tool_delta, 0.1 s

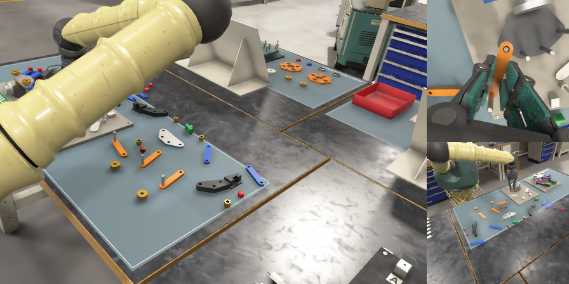R -350 565 994, 0 100 0, -24 0 97, 17. Base. Camera 648, 5 54 84, 100 -9 0

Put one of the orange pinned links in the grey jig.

R500500505500500500483 B500500500
